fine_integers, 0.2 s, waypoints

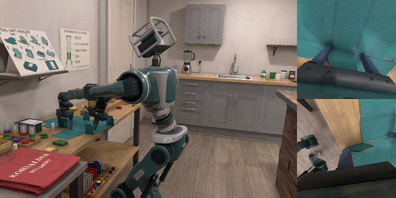R 383 110 51, 26 10 -96, 97 1 26, 0. L 632 110 15, 0 0 -100, -100 0 0, 89. Base. Camera -606 1353 574, 43 -88 -20, -89 -45 4
38297,11024,5070,21007,21406,3839,0,63173,11035,1497,22230,-22196,-7,8944,0,0,0

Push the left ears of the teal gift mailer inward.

42873,11124,7277,18579,18862,6583,0,62973,11070,922,22184,-22156,-107,8996,-9,6,0
